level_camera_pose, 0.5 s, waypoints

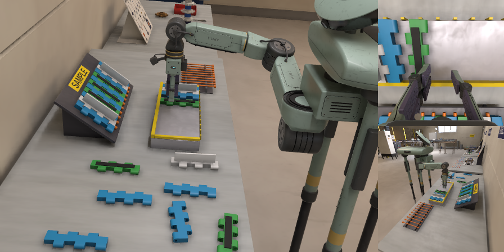R -15 663 1496, 0 100 0, -1 0 -100, 41. Base. Camera 769, 3 47 88, 100 -7 0
R496666624500600500499500400041 B500500500

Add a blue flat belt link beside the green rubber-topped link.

R485667590500600500499500400041
